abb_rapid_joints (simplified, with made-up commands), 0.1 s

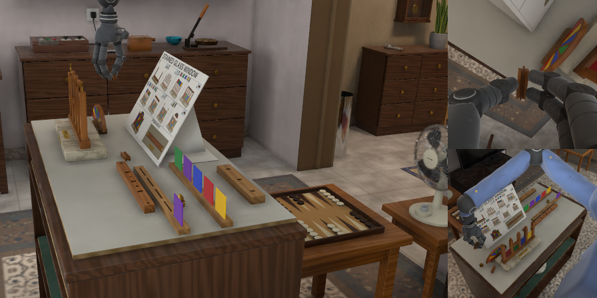R joints 112 0 -110 93 -70 21 -30, 706 198 191, 0 0 -100, -84 -54 0, 12, tips 0 -18 176, 15 17 178, -15 16 178. Torso joints 686. Base. Camera 349 -1748 610, 36 87 -34, 93 -37 4
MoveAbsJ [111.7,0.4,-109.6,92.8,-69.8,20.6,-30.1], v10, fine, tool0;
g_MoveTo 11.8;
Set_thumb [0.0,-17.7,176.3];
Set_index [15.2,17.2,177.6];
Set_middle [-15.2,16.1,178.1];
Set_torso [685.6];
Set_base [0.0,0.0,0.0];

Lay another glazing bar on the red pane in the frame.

MoveAbsJ [114.9,3.8,-109.0,100.0,-68.8,22.2,-18.9], v300, fine, tool0;
g_MoveTo 0.0;
Set_thumb [0.0,-10.9,174.0];
Set_index [15.2,12.1,176.0];
Set_middle [-15.2,10.6,176.4];
Set_torso [686.8];
